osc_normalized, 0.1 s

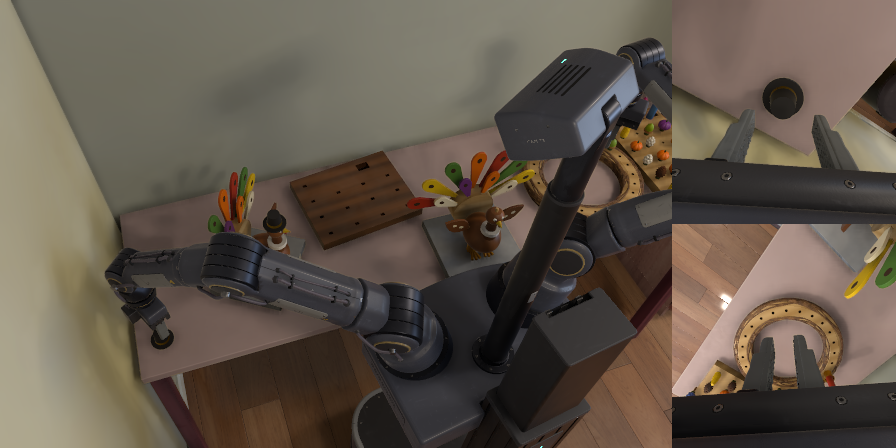R 241 -418 327, 0 0 -100, 80 59 0, 18. L 367 633 75, 0 0 -100, -94 -35 0, 56. Base. Camera -413 538 1318, 55 -25 -79, -42 -91 0

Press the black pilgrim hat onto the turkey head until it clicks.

[0.000, 0.000, 0.000, 0.000, 0.000, 0.000, 0.67, 0.000, 0.000, 0.000, 0.000, 0.000, 0.000, -0.01, 0.000, 0.000, 0.000]
